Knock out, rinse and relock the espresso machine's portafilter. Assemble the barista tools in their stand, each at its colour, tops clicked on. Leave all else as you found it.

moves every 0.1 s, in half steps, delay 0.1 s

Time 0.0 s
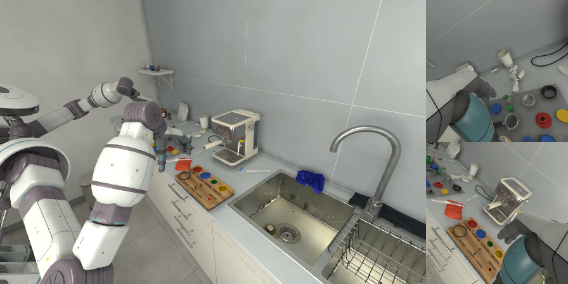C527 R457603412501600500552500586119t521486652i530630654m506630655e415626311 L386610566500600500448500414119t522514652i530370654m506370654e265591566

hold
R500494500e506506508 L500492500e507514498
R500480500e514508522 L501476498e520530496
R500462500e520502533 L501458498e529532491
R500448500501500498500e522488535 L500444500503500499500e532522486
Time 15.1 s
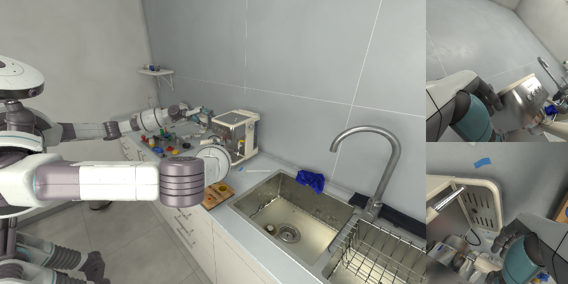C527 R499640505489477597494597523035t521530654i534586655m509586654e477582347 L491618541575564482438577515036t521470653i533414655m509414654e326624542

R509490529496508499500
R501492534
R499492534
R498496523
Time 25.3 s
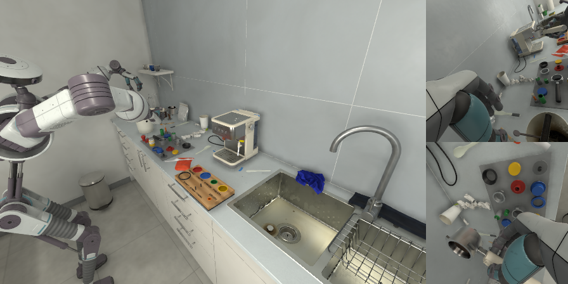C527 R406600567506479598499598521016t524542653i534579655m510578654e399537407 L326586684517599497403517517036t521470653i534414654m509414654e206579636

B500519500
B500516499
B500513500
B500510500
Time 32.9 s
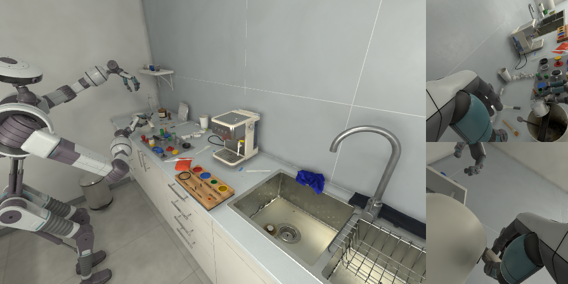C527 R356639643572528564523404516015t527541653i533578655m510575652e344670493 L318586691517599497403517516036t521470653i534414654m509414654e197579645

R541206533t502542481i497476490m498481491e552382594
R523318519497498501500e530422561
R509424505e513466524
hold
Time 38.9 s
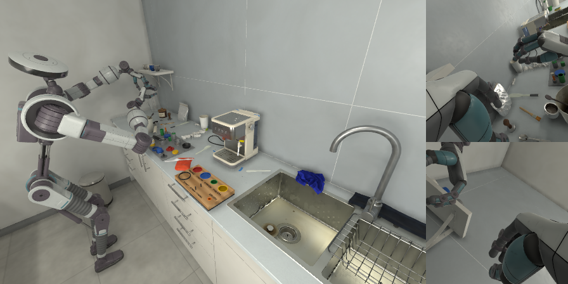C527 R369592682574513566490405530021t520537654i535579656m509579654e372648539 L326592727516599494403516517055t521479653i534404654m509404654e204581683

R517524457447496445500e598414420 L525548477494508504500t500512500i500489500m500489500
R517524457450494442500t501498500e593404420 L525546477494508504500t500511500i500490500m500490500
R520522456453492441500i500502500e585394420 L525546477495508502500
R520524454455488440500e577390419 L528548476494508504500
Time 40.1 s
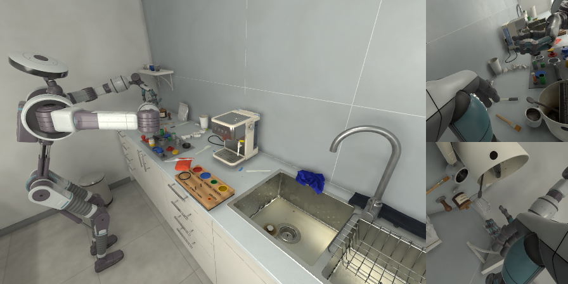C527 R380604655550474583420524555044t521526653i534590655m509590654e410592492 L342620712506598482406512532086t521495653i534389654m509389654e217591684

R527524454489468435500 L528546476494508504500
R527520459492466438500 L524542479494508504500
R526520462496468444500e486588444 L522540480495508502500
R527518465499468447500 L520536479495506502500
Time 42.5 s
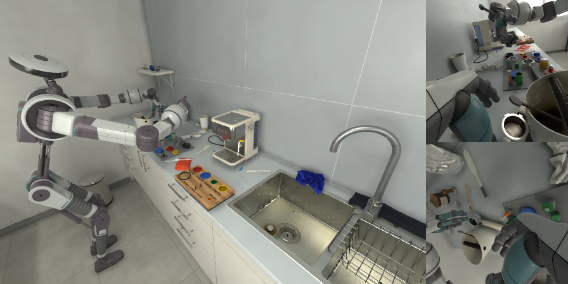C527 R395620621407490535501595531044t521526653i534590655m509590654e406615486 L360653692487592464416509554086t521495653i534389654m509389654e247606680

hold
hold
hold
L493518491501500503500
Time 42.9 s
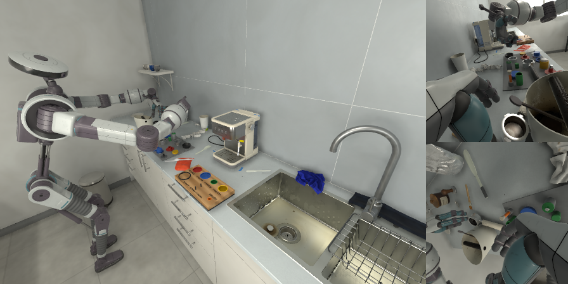C527 R395620621407490535501595531044t521526653i534590655m509590654e406615486 L360653692487592464416509554086t521495653i534389654m509389654e247606680

L487534483e482508502
L486544478501502503500
L490538482501500503500
L491540484501500503500
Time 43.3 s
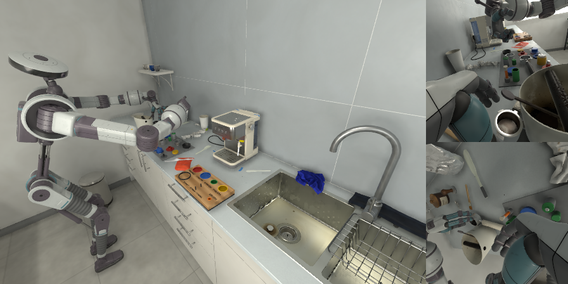C527 R395620621407490535501595531044t521526653i534590655m509590654e406615486 L357659688485592465417508555086t521495653i534389654m509389654e245608680

L492538487
L495536485
L496534488
L496522492
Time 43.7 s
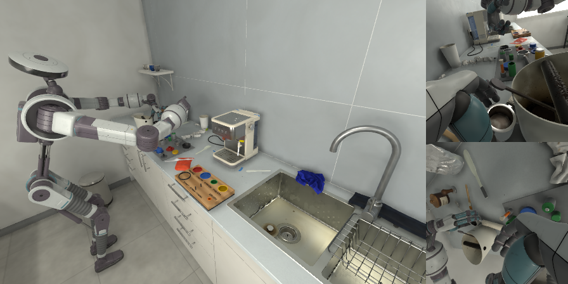C527 R395620621407490535501595531044t521526653i534590655m509590654e406615486 L356667685484592465416506554086t521495653i534389654m509389654e242611680

hold
hold
hold
hold
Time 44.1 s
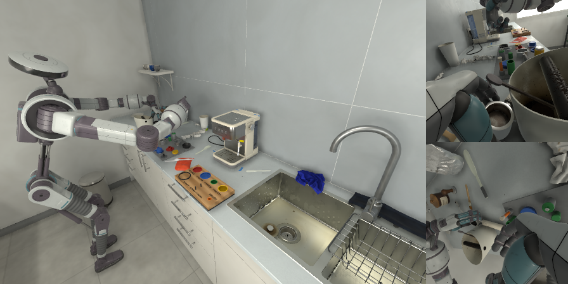C527 R395620621407490535501595531044t521526653i534590655m509590654e406615486 L355668685485592465416507554086t521495653i534389654m509389654e242613679

hold
hold
hold
Lt500495500i500504500m500503500
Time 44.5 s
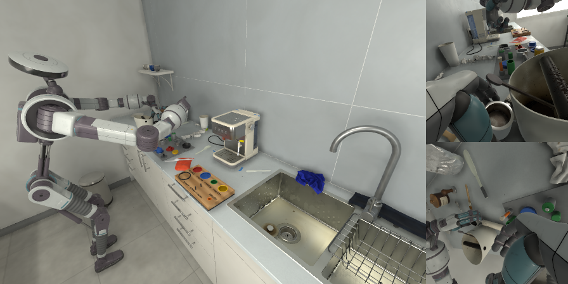C527 R395620621407490535501595531044t521526653i534590655m509590654e406615486 L355668685485592465416507554086t521495653i534389654m509389654e242613679

Lt500493500i500506500m500505500
Lt500493500i500506500m500505500
Lt500494500i500506500m500505500
Lt500495500i500506500m500505500
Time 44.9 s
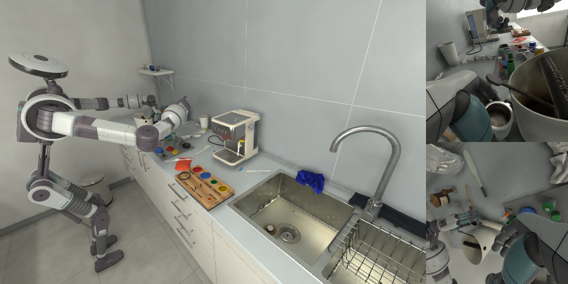C527 R395620621407490535501595531044t521526653i534590655m509590654e406615486 L355668685485592465416507554074t521489653i534395654m509394654e242613679

Lt500495500i500506500m500505500
Lt500496500i500505500m500505500
Lt500496500i500500501m500505500
Lt500496500i500499500m500505500
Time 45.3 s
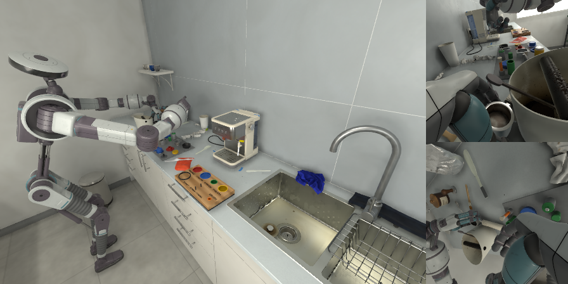C527 R395620621407490535501595531044t521526653i534590655m509590654e406615486 L356668685485592465416507554063t521483653i534401654m509400654e242613679

Lm500505500
Lt500496500m500505500
Lt500499500i500501500m500501500
Lt501480497i499510499m500508498
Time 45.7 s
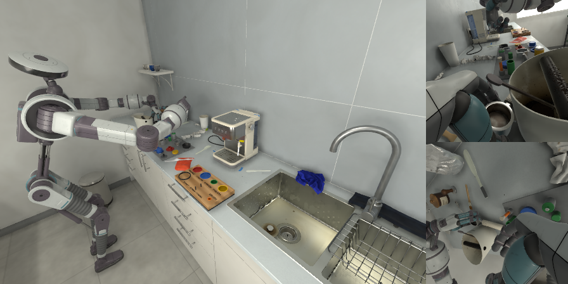C527 R395620621407490535501595531044t521526653i534590655m509590654e406615486 L355668685485592465416507554059t521481653i534400654m509404654e242613679

Lt503463491i498519497m500516495
Lt504454486i498523496m499522493
hold
Lt504454485i498523496m499524493
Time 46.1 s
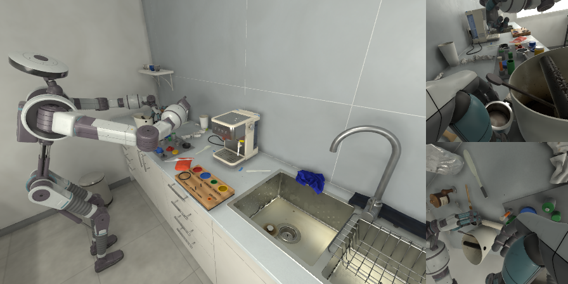C527 R395620621407490535501595531044t521526653i534590655m509590654e406615486 L355669685484592465416506554053t522477653i534404654m508405654e242613679

Lm500524493
Li498523496
hold
hold
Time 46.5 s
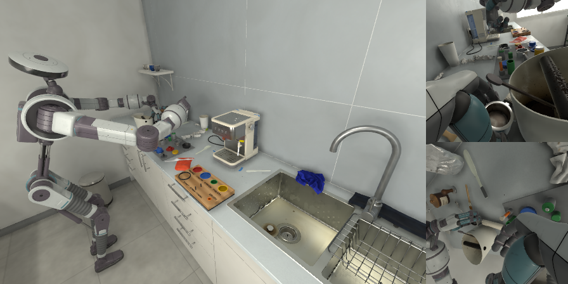C527 R395620621407490535501595531044t521526653i534590655m509590654e406615486 L355669685484592465416506554052t522478653i534404654m508406654e242613679

hold
hold
hold
hold
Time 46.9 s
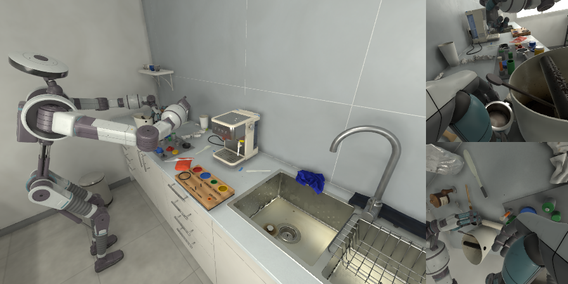C527 R395620621407490535501595531044t521526653i534590655m509590654e406615486 L355669685484592465416506554052t522478653i534404654m509406654e242613679

hold
L503492503
L509484505
L517472512
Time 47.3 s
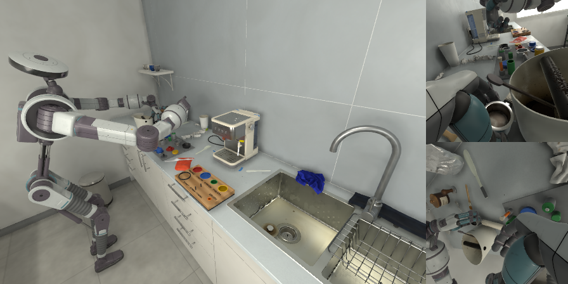C527 R395620621407490535501595531044t521526653i534590655m509590654e406615486 L356668685484592465416506554052t522478653i534404654m509406654e242613679

L526464517e532478500
L533456522e542474500
L536454519500502500500e548476496
L536450513502504501500e548474496
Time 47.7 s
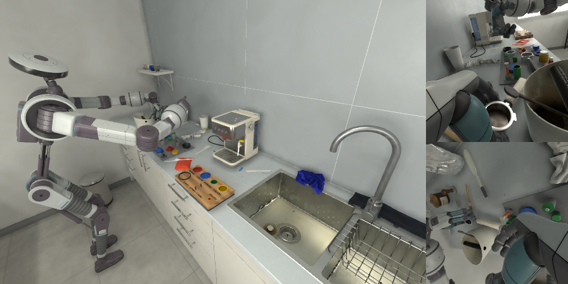C527 R395620621407490535501595531044t521526653i534590655m509590654e406615486 L361661689484592465416507554052t521478653i534404654m509406654e248609679

L536442506502506501500e549468494
L535432495504508501500e546464495
L535422485504510499500e544460496
L533422473506512502500e540460495
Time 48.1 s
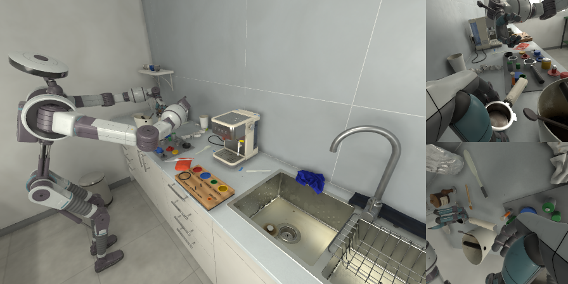C527 R395620621407490535501595531044t521526653i534590655m509590654e406615486 L368649690482593468419505558052t521478653i534404654m509406654e258603678

L531424464506514502500e538460494
Re501494496 L527430452506516502500e534464493
L525436441508518503500e530468493
L522440429508518501500e525470494
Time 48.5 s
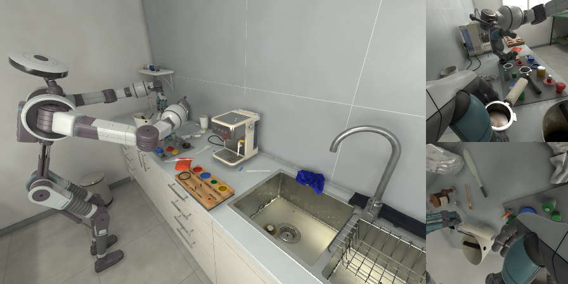C527 R395620621407489535501595531044t521526653i534590655m509590654e406615486 L374634682478594474425501567052t521478653i534404654m509406654e266595677

L521446421508520501500e525474494
L520446418506520502500e529474491
L518446417508520503500e531474490
L519446416508520503500e534472487
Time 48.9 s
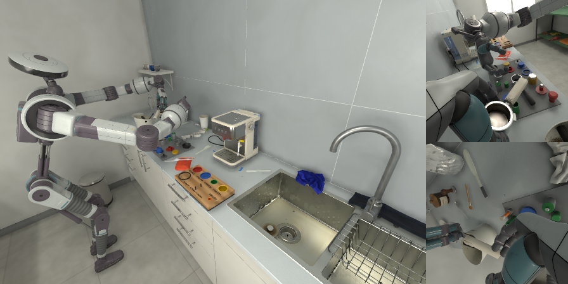C527 R395620621407490535501595531044t521526653i534590655m509590654e406615486 L378623666474595483435496576052t521478653i534404654m509406654e271590676

L518446417508520503500e537472485
L516454425506518502500e535474485
L514460437504516501500e531478485
L511470457502510501500
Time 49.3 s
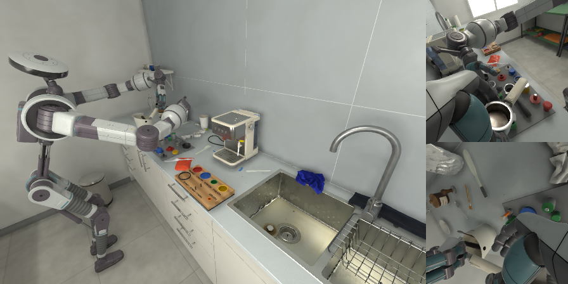C527 R395620621407489535501595531044t521526653i534590655m509590654e406615486 L382613651471596493447490584052t521478653i534404654m509406654e278584673

L505484474
L501492490499502502500
hold
hold
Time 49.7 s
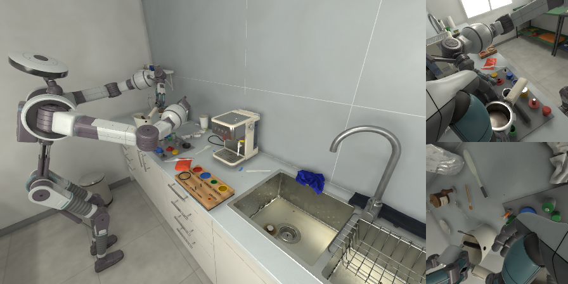C527 R395620621407490535501595531044t521526653i534590655m509590654e406615486 L383610646470595495450489586052t521478653i534404654m509406654e281582671

L500500500
R496498501
R482492504501502498500
R463486510501504498500
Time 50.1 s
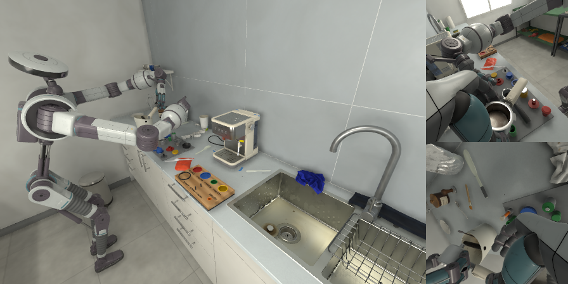C527 R394620621407490535501595531044t521526653i534590655m509590654e406614486 L383610646470595495450489586052t521478653i534404654m509406654e281582671

R456486512501506498500
R457490513
R464494511
R468496512
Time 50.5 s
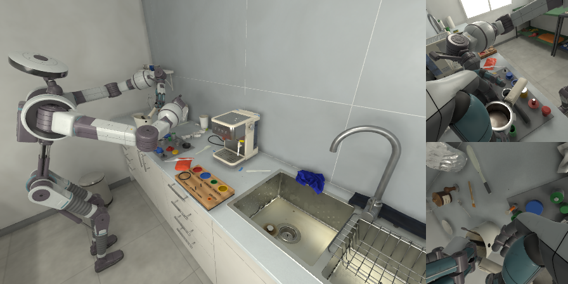C527 R386617624408491538503595532044t521526653i534590655m509590654e406615485 L382610646470595495450489586052t521478653i534404654m509406654e281582671

R470496513
R470496513
hold
R493500502
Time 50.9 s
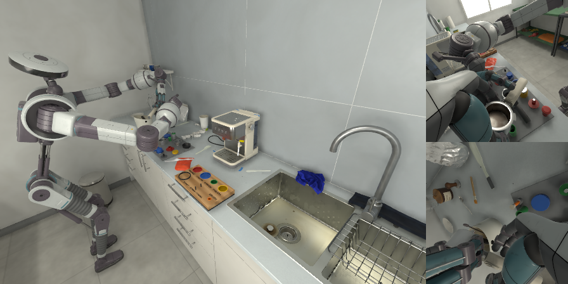C527 R380616627408490538503595532044t521526653i534590655m509590654e406615486 L383610646470595495450489586052t521478653i534404654m509406654e281582671

hold
hold
hold
hold
R499498497
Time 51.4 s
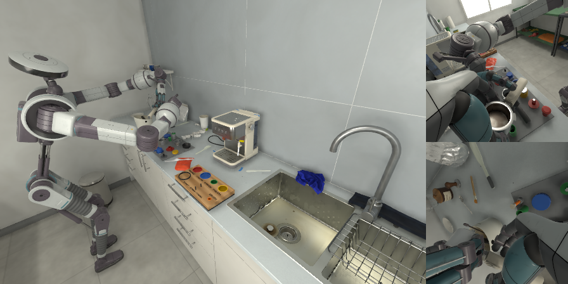C527 R380616627408490538503595532044t521526653i534590655m509590654e406615486 L383610646470595495450489586052t521478653i534404654m509406654e281582671

hold
hold
hold
Rt500502500i500499500m500498500
Rt500505500i500495500m500495500
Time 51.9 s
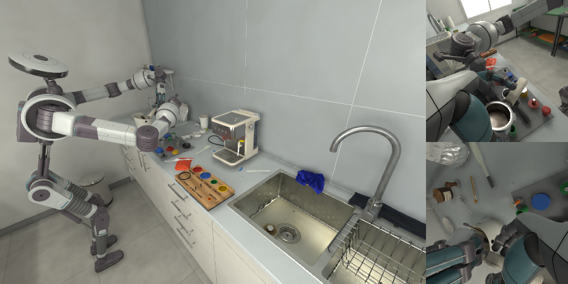C527 R380616626408490538503595532044t521526653i534590655m509590654e406615486 L383610646470595495450489586052t521478653i534404654m509406654e281582671

Rt500505500
Rt500505500i500495500m500495500
Rt500504500i500495500m500495500
Rt500504500i500495500m500495500
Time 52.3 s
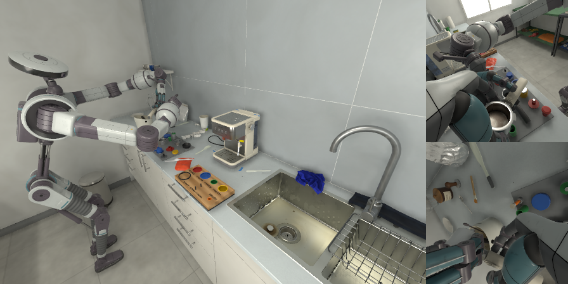C527 R380616627408490538503595532033t521532653i534585655m509584654e406615486 L383610646470595495450489586052t521478653i534404654m509406654e281582671

Rt500504500i500495500m500495500
Rt500504500i500495500m501500500
Rt500504500i500495500m500501500
Rt500504500i500501500
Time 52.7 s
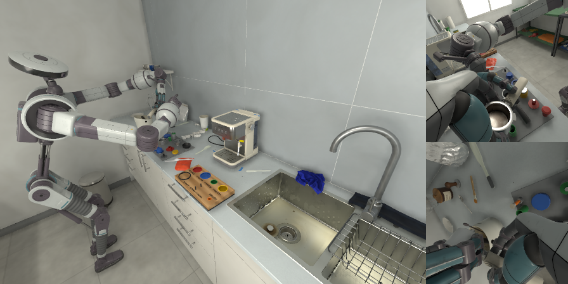C527 R380616627408490538503595532024t522536653i534579655m509581655e406615486 L383610646470595494450489586052t521478653i534404654m509405654e281582671

Rt500504500i500501500
Rt500507498i499494498m500495498
Rt502523492i498483495m500487495
Rt505538483i497475491m499480491
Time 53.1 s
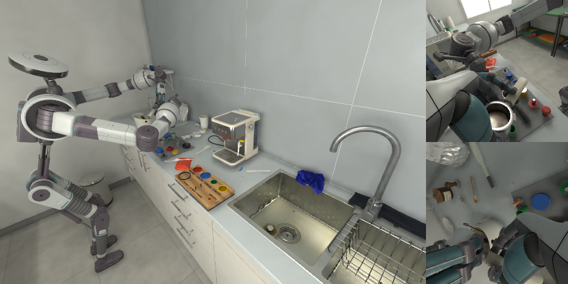C527 R380616627408490538503595532020t522540653i534579655m509581654e406615486 L383610646470595495450489586052t522478653i534404654m509405654e281582671

Rt506542480i496474491m499479491
Ri496475490
R500498500500500500500t505542480m498480491
hold
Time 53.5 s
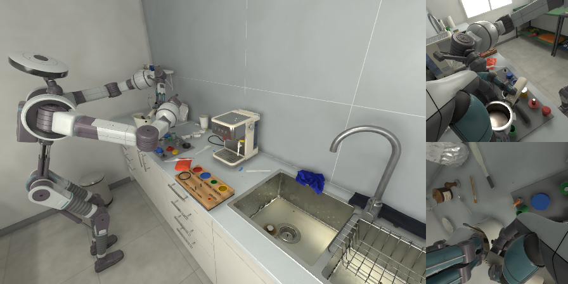C527 R380616627408491538503595531017t522541653i534578655m510579654e406615486 L383610646470595495450489586052t522478653i534404654m509406654e281582671

hold
hold
L500500500t501475495i498512499m500512498
Lt500499500i500501500m500501500
Lt500501500i500499500m500499500
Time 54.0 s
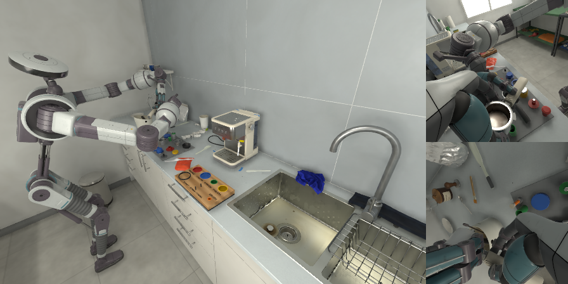C527 R380616627408491538504595531017t522541653i535578655m509579654e406615486 L383610646470595495450489586053t522478653i534404654m509405655e281582671

hold
Lt500499500
Lt500500499i500499500m500499500
Lt500504500i500496500m500495500
Lt499509500i500491500m500491500
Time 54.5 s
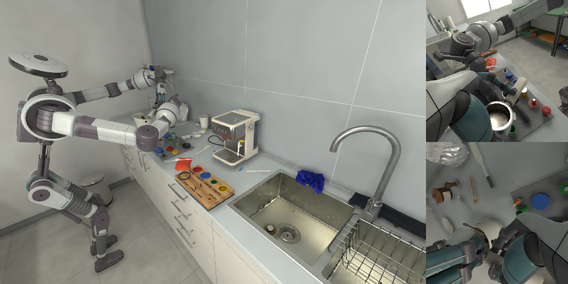C527 R380616627408491538503595531017t522541653i535578655m509579654e406615486 L383610646470595495450489586058t522481653i534402654m508403655e281582671

Lt499511500i499489500m500488500
Lt499510500i499489500m500489500
Lt500507500
Li500497500m501498500
